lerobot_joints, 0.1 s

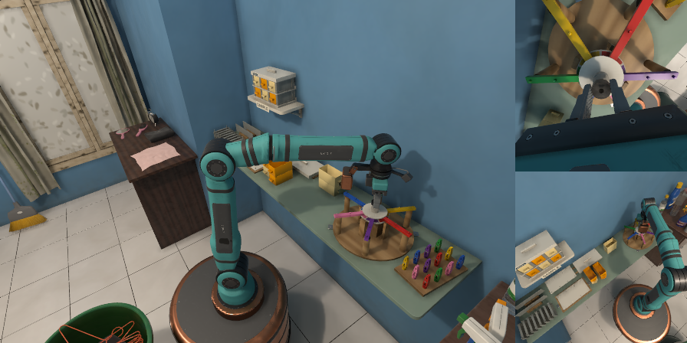R joints -9 0 95 0 84 -165, 653 90 1000, 0 0 -100, -11 -99 0, 30. Base. Camera 455 -783 1718, -22 81 -55, 98 19 -11
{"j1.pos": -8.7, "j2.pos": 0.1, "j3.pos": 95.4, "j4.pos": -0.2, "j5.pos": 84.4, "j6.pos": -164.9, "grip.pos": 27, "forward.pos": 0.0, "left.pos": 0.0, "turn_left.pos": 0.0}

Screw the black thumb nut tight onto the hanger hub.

{"j1.pos": -8.7, "j2.pos": 0.2, "j3.pos": 95.9, "j4.pos": -0.2, "j5.pos": 83.8, "j6.pos": -164.9, "grip.pos": 1, "forward.pos": 0.1, "left.pos": 0.0, "turn_left.pos": 0.0}
